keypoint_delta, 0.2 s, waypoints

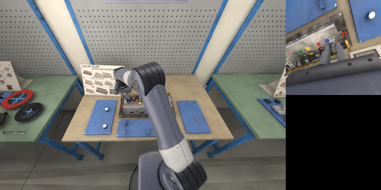R -138 603 518, 0 100 -1, -99 0 10, 18. Base. Head 0 48. Camera 778, 0 74 67, 100 0 0

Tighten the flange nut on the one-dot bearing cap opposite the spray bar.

R500500500498500518503500483 B500500500 E500500
